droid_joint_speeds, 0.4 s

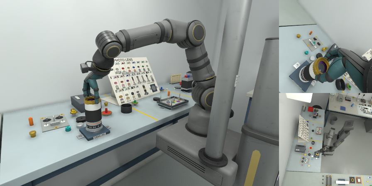R joints -53 17 23 89 -44 68 85, 293 413 140, -1 1 -100, 100 5 -1, 51, tips 12 7 105, 21 71 105, 5 71 105. Torso joints 461. Base. Camera -224 624 314, 73 -63 -27, -65 -76 2

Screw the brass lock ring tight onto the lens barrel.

[-0.29, 0.52, -0.21, -0.78, 0.12, 0.88, 0.79, 0.56, 0.000, 0.000, 0.000, 0.000, 0.000, 0.000, 0.000, 0.000, 0.000, 0.000, 0.000, 0.000, 0.000]
